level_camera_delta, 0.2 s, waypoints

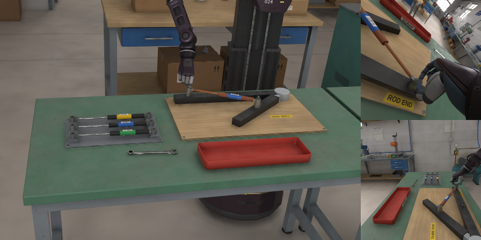R 82 774 1697, 0 100 0, 1 0 -100, 3, tips 15 27 90, 16 49 92, 6 37 53, -8 35 48, -18 34 43. Base. Camera 843, 3 48 88, 100 -6 0

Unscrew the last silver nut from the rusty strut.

R499501501500541500506t500495500i501506500m500500500r500499501l501500501 B500500500
